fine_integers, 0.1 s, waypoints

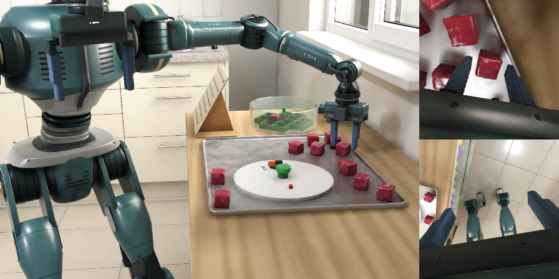R 471 -95 327, 0 0 -100, 0 -100 0, 110. L 351 671 39, 1 -1 -100, 95 32 1, 50. Base. Camera 1234 -374 492, -79 52 -31, 56 83 -2
47098,-9463,32712,-31412,0,1,11000,35055,67062,3868,18256,25421,3,5006,0,0,0

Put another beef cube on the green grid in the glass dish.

47101,-9437,32745,-31413,-2,0,11000,34963,67026,3866,18210,25451,18,2907,26,33,-9
